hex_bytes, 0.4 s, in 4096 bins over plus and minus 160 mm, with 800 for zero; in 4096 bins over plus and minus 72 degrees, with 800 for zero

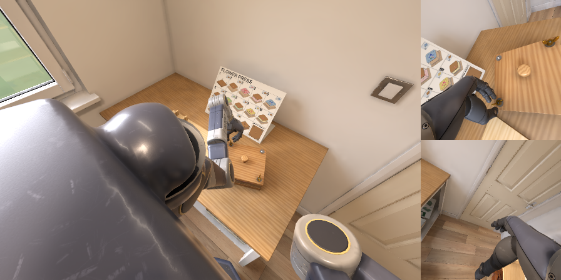R 465 452 -90, 0 100 0, 85 0 53, 96, tips 15 -12 123, 21 106 124, 4 106 125, -13 107 122, -28 104 102. L 104 674 569, -19 98 -5, -95 -20 -23, 16, tips 15 -32 124, 24 -63 125, 6 -63 125, -10 -41 65, -22 -40 59. Base. Head 58 50. Camera 1587, 0 77 64, 100 0 0

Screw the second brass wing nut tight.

80080680280080080000080080080080080080080080080080080080080080080080582D7F77FC90730BD5280080080080080080080080080080080080080A80D80B800800800800800
